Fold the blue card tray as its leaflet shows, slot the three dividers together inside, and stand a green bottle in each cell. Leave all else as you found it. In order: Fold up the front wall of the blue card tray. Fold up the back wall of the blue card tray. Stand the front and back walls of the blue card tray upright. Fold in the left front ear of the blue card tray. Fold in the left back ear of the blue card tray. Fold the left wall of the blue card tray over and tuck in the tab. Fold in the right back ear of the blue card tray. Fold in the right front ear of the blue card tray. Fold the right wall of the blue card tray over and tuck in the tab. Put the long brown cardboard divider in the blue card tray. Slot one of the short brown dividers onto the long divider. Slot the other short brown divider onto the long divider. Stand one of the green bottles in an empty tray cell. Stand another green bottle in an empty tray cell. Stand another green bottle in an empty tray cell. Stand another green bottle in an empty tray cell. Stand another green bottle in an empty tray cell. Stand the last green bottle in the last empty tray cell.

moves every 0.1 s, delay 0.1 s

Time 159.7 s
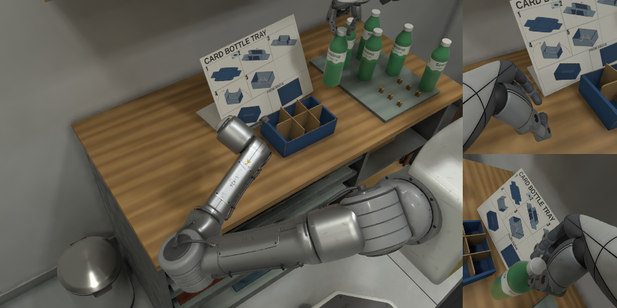C549 R588696549501600500405500530022t514525634i526564636m506564636r489546561e694636508 L513744475536591523554500416006t517465622i518434623m507453580r489457571e483711356

R455492467t500526492
R455495467t500526492e462496507
R455498468t500526492e460497506
R456503469t500526492e459502506
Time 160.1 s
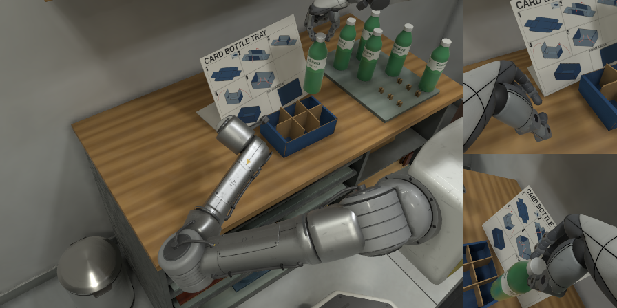C549 R569694536501600500405501531022t514525634i526564636m506564636r489546561e680635512 L513744475536591523554500416006t517465622i518434623m507453580r489457571e483711356

R459508469t500526492e459506505
R465509471t500526492e464506503
R472507472t500526492
R479504475t499526492
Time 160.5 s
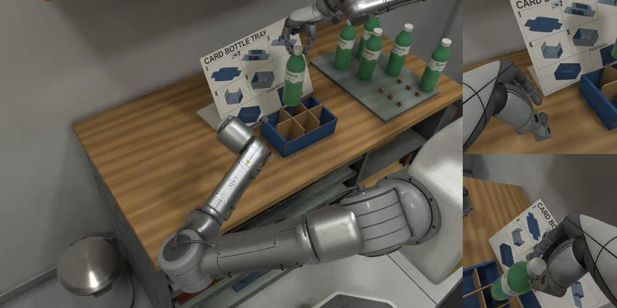C549 R551697523501600500405501530022t514525634i526564636m506564636r489546561e664636513 L513744475536591523554500416006t517465622i518434623m507453580r489457571e483711356

R484502478t499526492
R490500485t499526492
Rt499526492
Rt499526493
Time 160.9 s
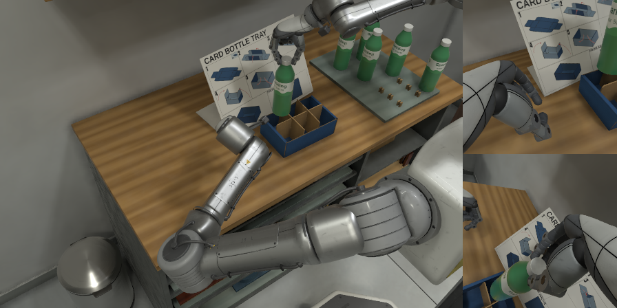C549 R543699515500600500405500530022t514525634i526563636m506564636r489546561e657637513 L513744475536591523554500416006t517465622i518434623m507453580r489457571e483711356

Rt499526493
Rt499526492
Rt499526492
Rt499526492
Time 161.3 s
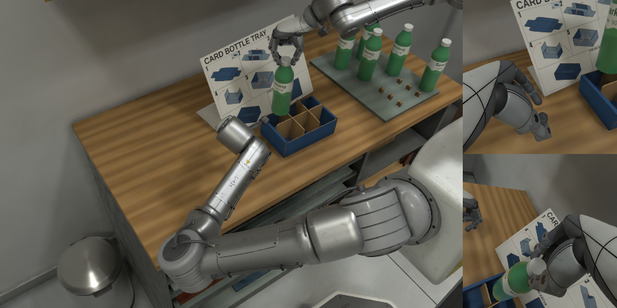C549 R543699515500600500405500530022t514525634i526563636m506564636r489546561e657638513 L513744475536591523554500416006t517465622i518434623m507453580r489457571e483711356

Rt498526492
R502498499t498526492
Rt498526492
Rt498526492
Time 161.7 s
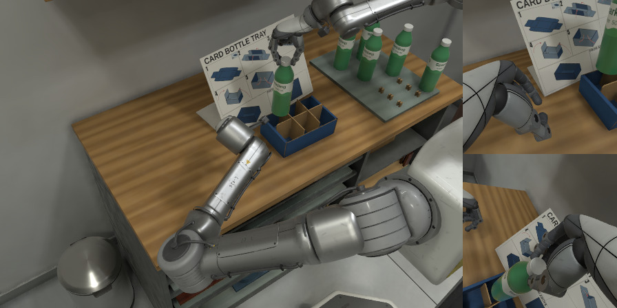C549 R543699515500600500405500530022t514525634i526563636m506564636r489546561e657638513 L513744475536591523554500416006t517465622i518434623m507453580r489457571e483711356

Rt498526492
Rt498526492
R498497497t498526492
R496498496t498526492
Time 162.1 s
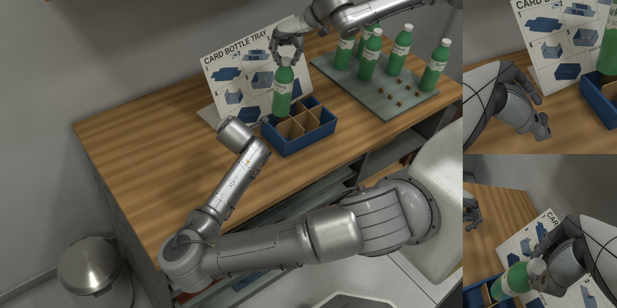C549 R543700515500600500405500530022t514525634i526563636m506564636r489546561e657638513 L513744475536591523554500416006t517465622i518434623m507453580r489457571e483711356

R497503496t497526492
R499508498t497526492
R501511499t497526492
R502512499t497526492
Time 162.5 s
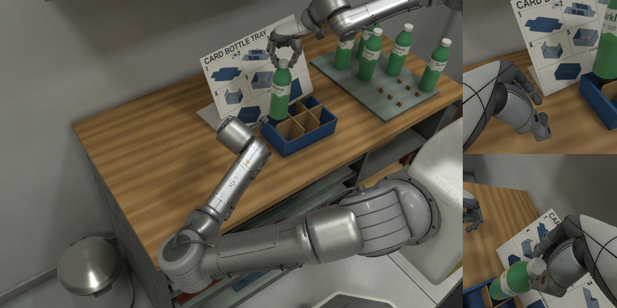C549 R542702514500600500405500530022t514525634i526563636m506564636r489546561e655639514 L513744475536591523554500416006t517465622i518434623m507453580r489457571e483711356

R503516500500500501500t497526492e498510502
R503520500499500501500t497526492
R504524501499500501500t497526492
R504527501499500501500t497526492
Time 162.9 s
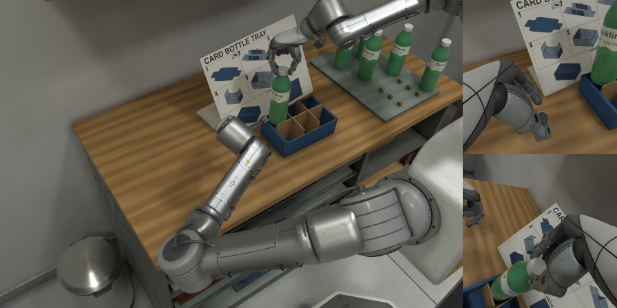C549 R542708514500600500405500530022t514525634i526563636m506564636r489546561e655643515 L513744475536591523554500416006t517465622i518434623m507453580r489457571e483711356

R503528501t496526492
R502526500t496526492
R502520499500500501500t496526492
R502513499t496526492
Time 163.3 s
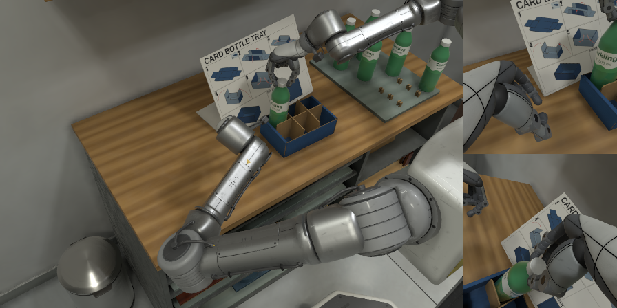C549 R543721515499600498405499530022t514525634i526563636m506564636r489546561e655652516 L513744475536591523554500416006t517465622i518434623m507453580r489457571e483711356

R502506499t496526492
R501503499t496526492
Rt496526492
Rt496526492
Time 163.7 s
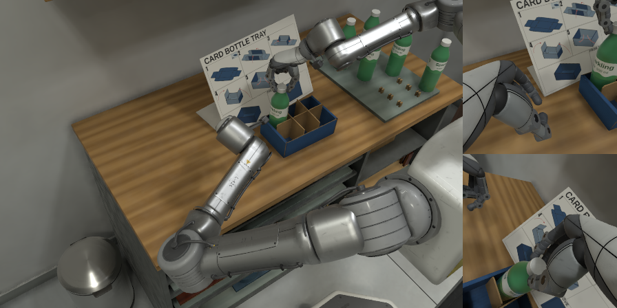C549 R543726515498600498405499530022t514525634i526563635m506564636r489546561e655656516 L513744475536591523554500416006t517465622i518434623m507453580r489457571e483711356

Rt495526492
Rt495526492
R501500499t496520495i498490497m501489495
R502499499t498507499i499497499m500496499
R502498499t500499500i500501500m499500500
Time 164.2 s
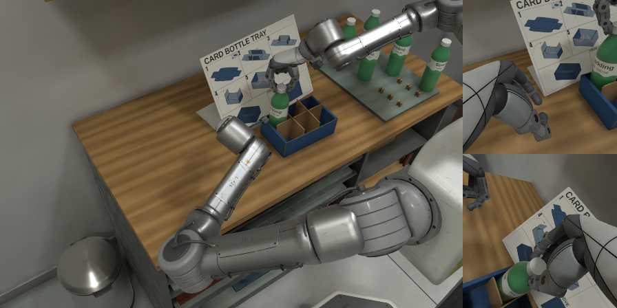C549 R543726515498600498405499530023t514524634i526563636m507564636r489546561e655656516 L513744475536591523554500416006t517465622i518434623m507453580r489457571e483711356

R501497499m499501500
R501495499i500501500e496493499
R501488499t500500499i500501500m500501500e498489499
R503480500t500498499i500503499m500503499
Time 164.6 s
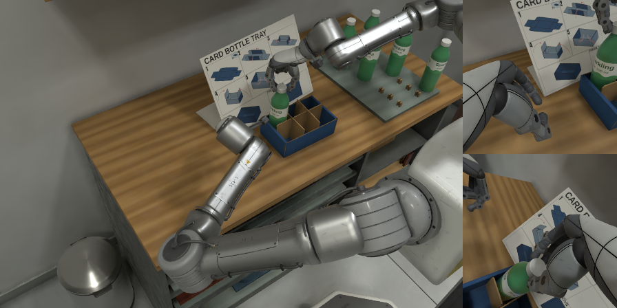C549 R543725515498600498405499530027t514522634i526565636m506566636r489546561e655655516 L513744475536591523554500416006t517465622i518434623m507453580r489457571e483711356

R510474506t499495500i500508500m500509499r500499503
R519472513t499494500i500513500m501513499r500499506
R530475523t499493501i500514501m501513500r500499506
R540481531t499497500i500509500r500499506
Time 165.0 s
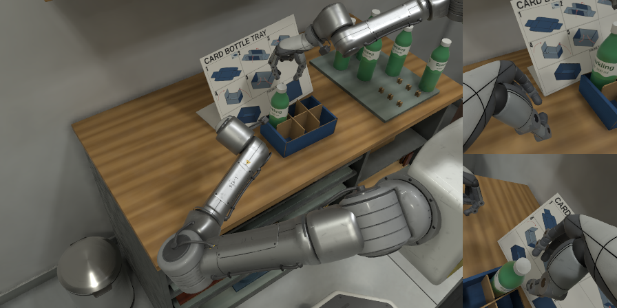C549 R548715518498600499405498530042t513518634i526575636m506576635r489545565e660648516 L513744475536590523554500416006t517465622i518434623m507453580r489457571e483711356

R545486535500500499500t500500501r500499505e535486496
R546490536t500503500r500499504e535486494
R546493536
R546494536t501503500
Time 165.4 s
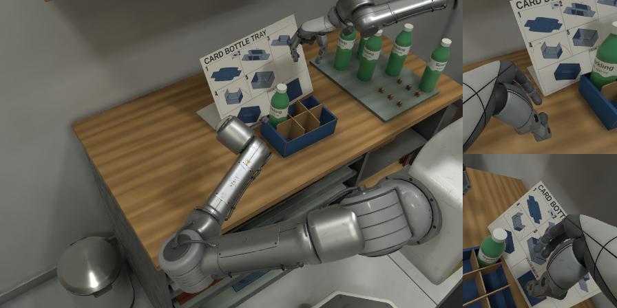C549 R566710533498600499405499530049t513517634i526582636m506582635r489544571e675642514 L513744475536591523554500416006t517465622i518434623m507453580r489457571e483711356

R545495535
R545497535
R545498536501500499500e521499494
R546499536e519499494
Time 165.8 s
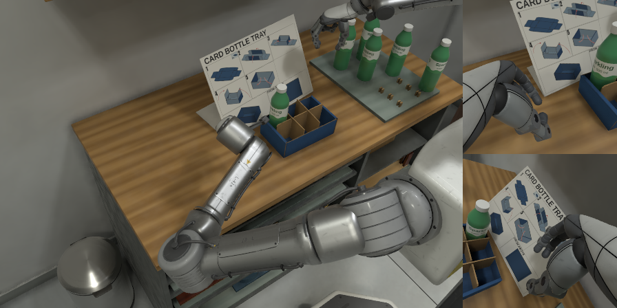C549 R584708549498600499405499530046t513519634i526582636m506582635r489544571e689641511 L513744475536591523554500416006t517465622i518434623m507453580r489457571e483711356

R546500535
R545501535
R545502536
R545504536
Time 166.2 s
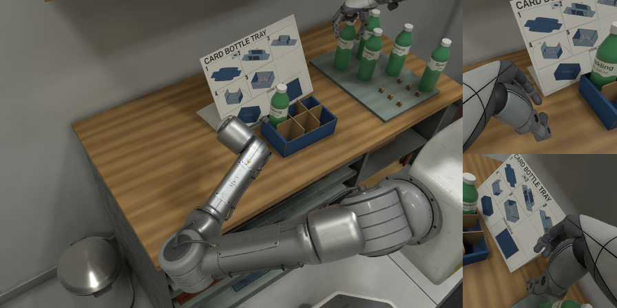C549 R603709564499600499405499530046t513519634i526582636m506582635r489544571e698642508 L513744475536591523554500416006t517465622i518434623m507453580r489457571e483711356

R545505535e504508500
R544506534501500499500
R543508533
R541511531
